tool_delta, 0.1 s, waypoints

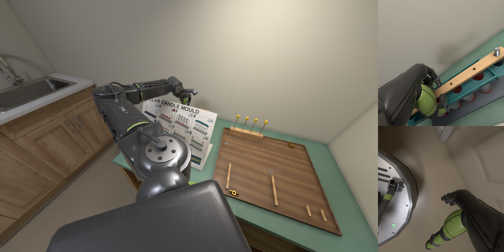R 197 988 -373, -74 67 1, 67 74 -8, 96, tips 15 -12 123, 21 106 124, 4 106 125, -13 107 122, -28 104 102. L -14 455 684, 2 100 1, -39 2 -92, 9, tips 17 -27 107, 19 -58 108, 6 -45 63, -10 -43 56, -22 -42 51. Base. Head 73 42. Camera 1425, 0 67 74, 100 0 0

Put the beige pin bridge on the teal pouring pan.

R500500500t500500500i500500500r500500500 L499500500500500500502t500502500i500498500m500500500r500501501l500500500 B500500500 E498500
